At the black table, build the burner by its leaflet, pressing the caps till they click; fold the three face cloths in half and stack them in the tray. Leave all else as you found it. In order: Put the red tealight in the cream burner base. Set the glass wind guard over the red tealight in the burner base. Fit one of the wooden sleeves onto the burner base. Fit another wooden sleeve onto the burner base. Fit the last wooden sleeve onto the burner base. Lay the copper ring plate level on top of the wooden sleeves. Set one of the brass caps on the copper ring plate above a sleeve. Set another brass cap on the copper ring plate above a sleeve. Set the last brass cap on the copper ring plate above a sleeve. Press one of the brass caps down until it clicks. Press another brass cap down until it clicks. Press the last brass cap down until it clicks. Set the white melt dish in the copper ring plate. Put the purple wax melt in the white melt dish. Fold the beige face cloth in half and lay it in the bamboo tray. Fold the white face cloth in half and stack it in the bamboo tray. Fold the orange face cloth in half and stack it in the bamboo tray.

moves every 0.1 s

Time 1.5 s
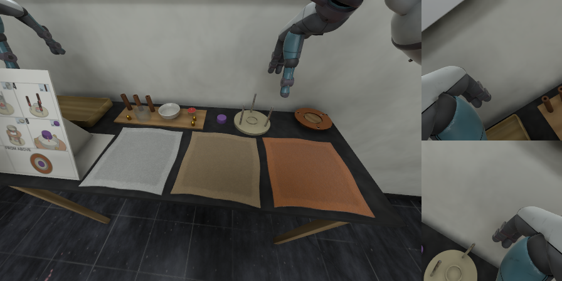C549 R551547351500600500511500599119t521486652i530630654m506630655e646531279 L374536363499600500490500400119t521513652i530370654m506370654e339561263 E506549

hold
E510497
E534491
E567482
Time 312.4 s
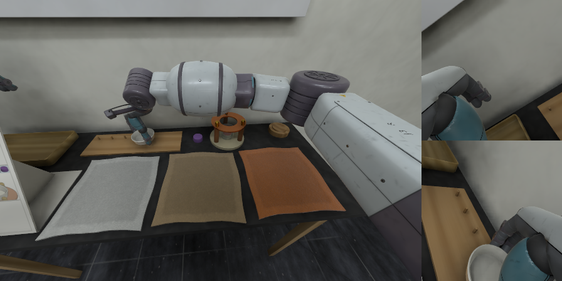C542 R430595364500600500430500572081t521507653i530608654m506609654e563540334 L352539336499600500509500400119t521513652i530370654m506370654e336564231 E495542

hold
hold
R500498500
R500496500
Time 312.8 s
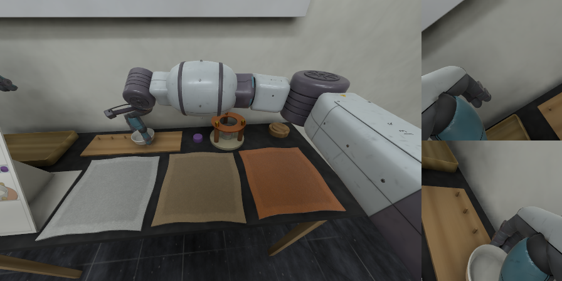C542 R430595364500600500430500572081t521507653i530608654m506609655e563540334 L352539336499600500509500400119t521513652i530370654m506370654e336564231 E495542

R500494500
R500492500
R500491500
R500491500
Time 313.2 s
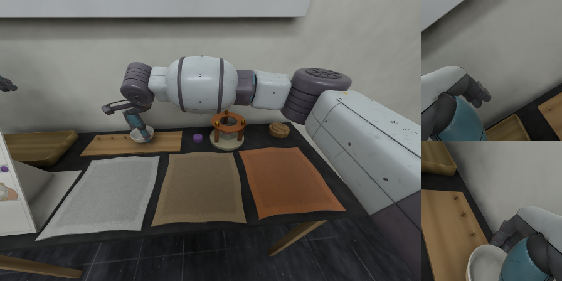C542 R430592364500600500430500572081t521507653i530608654m506609655e563539334 L352539336499600500509500400119t521513652i530370654m506370654e336564231 E495542

R500492500
R500493500
R500495500
R500497500
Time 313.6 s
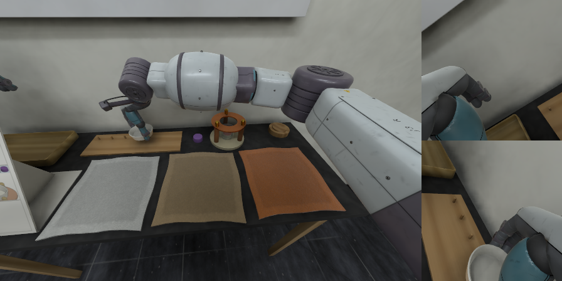C542 R430589364500600500430500572081t521507653i530608654m506609655e563538334 L352539336499600500509500400119t521513652i530370654m506370654e336564231 E495542

hold
hold
Rt502516500i499489500
hold
R501499500
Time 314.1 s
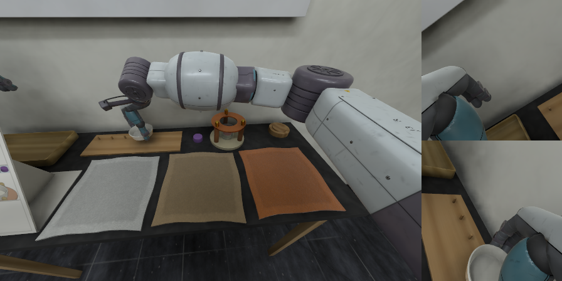C542 R430589364500600500430500572081t522507653i530608654m506608655e563538334 L352539336499600500509500400119t521513652i530370654m506370654e336564231 E495542

R505496500
R510493500
R516489500
R520486500e518490498
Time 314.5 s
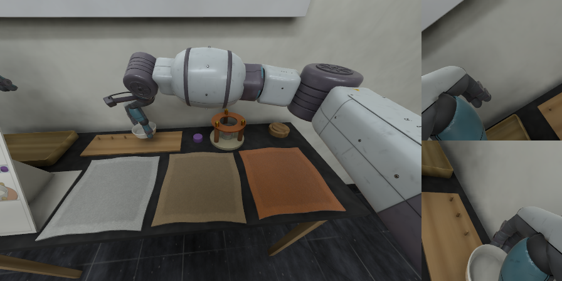C542 R435586363500600500430500572081t522507653i530608654m506608655e567537333 L352540336500600500509500400119t521513652i530370654m506370654e336564231 E495542

R521484500
R521484501
R521485501
R522485501499500499500
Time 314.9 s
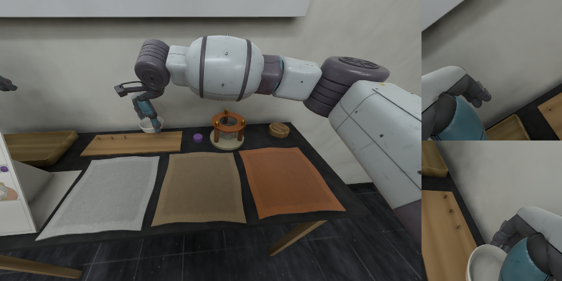C542 R444579364500600501430499572081t522507653i530608654m506608655e576533332 L352539336500600500509500400119t521513652i530370654m506370654e336564231 E495542

R522485500
R521485500e520489495
R522485500t500516500
R522485500
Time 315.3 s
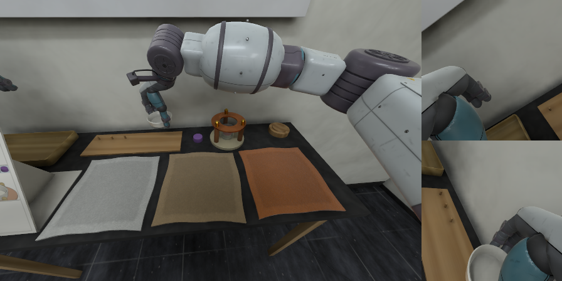C542 R452573364500600500430500572081t522507653i530608654m506608655e585529330 L352540336500600500509500400119t521513652i530370654m506370654e336564231 E495542

R523489501
R524491501
R525493501
R526494501e522496492
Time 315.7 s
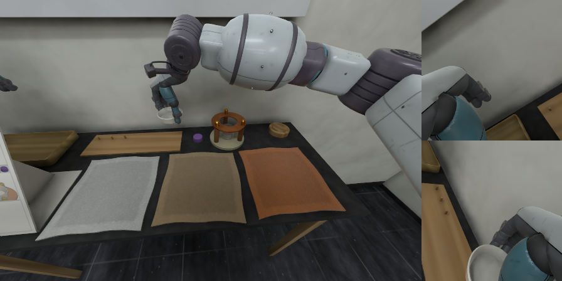C542 R464569364500600500430500572081t522507653i530608654m506608655e594529327 L352539336500600500509500400119t521513652i530370654m506370654e336564231 E495542

R526494501e524497491
R525493501e522498491
R525494501e521499491
R526494501e522498490
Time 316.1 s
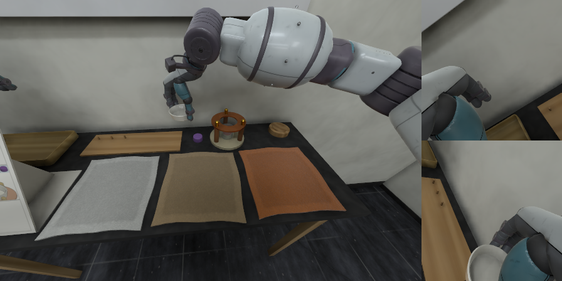C542 R475566364500600500430500572081t522507653i530608654m506608655e604527323 L352539336500600500509500400119t521513652i530370654m506370654e336563231 E495542

R526494501e523499489
R525494501e521498489
R526497501
R526498502
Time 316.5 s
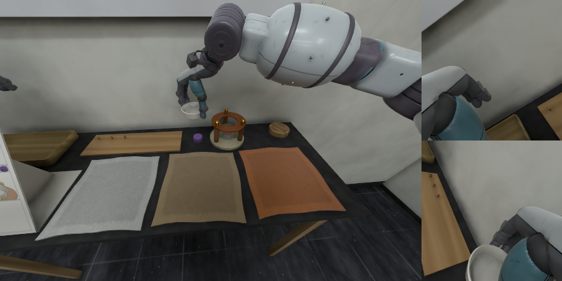C542 R487564365500600500430500572081t522507653i530608654m506608655e614528318 L352539336500600500509500400119t521513652i530370654m506370654e336564231 E495542

R526499503
R526500502
R526500502
R526499502e521501486
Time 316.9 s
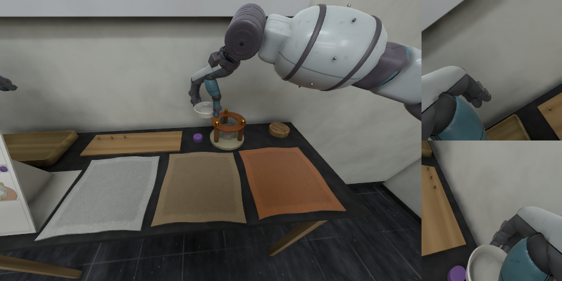C542 R497565366500600500430500572081t522507653i530608654m506608655e623530313 L352539336500600500509500400119t521513652i530370654m506370654e336564231 E495542

R526499502e519499486
R526499502t499516500e518499486
R526499502
R526500502
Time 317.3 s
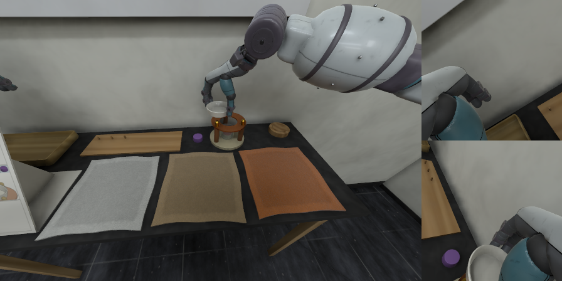C542 R510564367500600500430500572081t521507653i530608654m506608655e631530306 L352539336500600500509500400119t521513652i530370654m506370654e336564231 E495542

R526500502
R524501502
R516506502
R508511501
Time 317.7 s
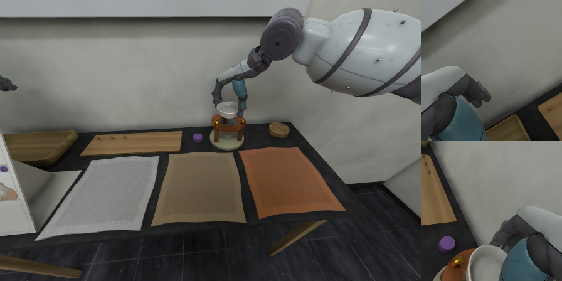C542 R518566368500600500430500572081t521507653i530608654m506608655e637532301 L352539336500600500509500400119t521513652i530370654m506370654e335564231 E495542

R503511501
R501508501
R500504500
hold
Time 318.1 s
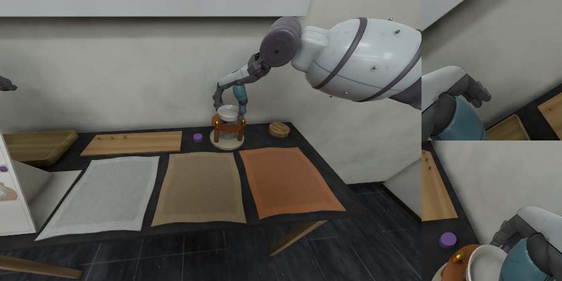C542 R519569368500600500430500572081t521507653i530608654m506608655e638534300 L352539336499600500509500400119t521513652i530370654m506370654e336564231 E495542

hold
R500501500
R500503500t502516500e501498499
R500504500
R500504500
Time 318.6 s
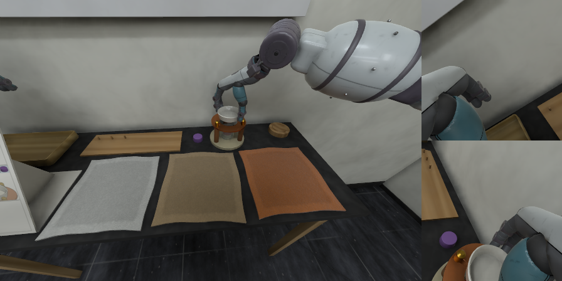C542 R519571368500600500430501572081t521507653i530608654m506608655e638534300 L352539336499600500509500400119t521513652i530370654m506370654e336564231 E495542

R500504500
R500504500
R500504500
R500504500
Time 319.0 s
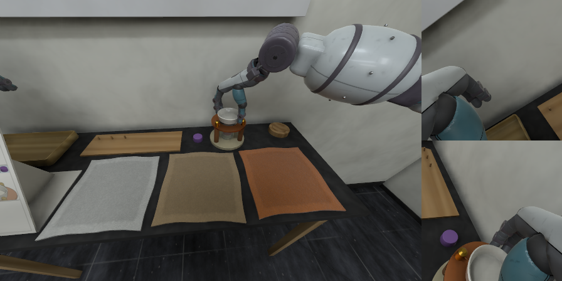C542 R519573368500600500430501572081t522507653i530608654m506608655e639535300 L352539336499600500509500400119t521513652i530370654m506370654e336564231 E495542

R500503500
R500503500
R500503500
R500504499
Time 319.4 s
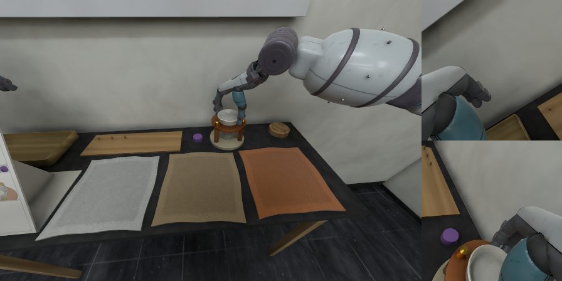C542 R519574368500600500430501572081t522507653i530608654m506608655e639536300 L352539336499600500509500400119t521513652i530370654m506370654e336564231 E495542

R500504499
R500504500
R500503500
R500499500
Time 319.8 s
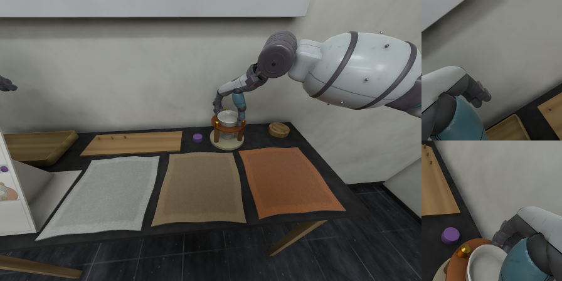C542 R519576368500600500430500572081t522507653i530608654m506608655e639536300 L352539336499600500509500400119t521513652i530370654m506370654e336564231 E495542

hold
hold
hold
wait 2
R500500500t500514500i500491500m500495500
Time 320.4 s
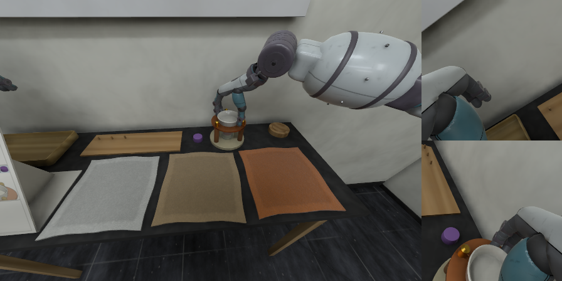C542 R519575368500600500430500572081t521506653i530608654m506608655e639536300 L352539336499600500509500400119t521513652i530370654m506370654e336564231 E495542

Rt500506500i500496500m500498500
Rt500499500i500501500m500501500
hold
Ri500501500m500501500
Rt500499500i500501500m500501500
Rt500498500i500502500m500503500
Rt500494500i500507500m500506500
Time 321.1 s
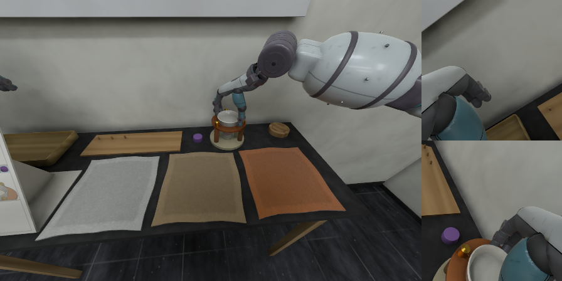C542 R519575368500600500430500572088t521503653i530611654m506612655e639536300 L352539336499600500509500400119t521513652i530370654m506370654e336564231 E495542

Rt500493500i500508500m500507500
Rt500496500i500505500
hold
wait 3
R500497500
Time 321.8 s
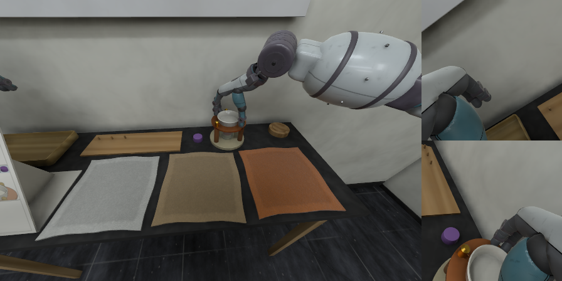C542 R519575368500600500430501572099t521498653i530618654m506617655e639536300 L352539336499600500509500400119t521513652i530370654m506370654e336564231 E495542

R500492500
R500487500
R500485500
R499486500
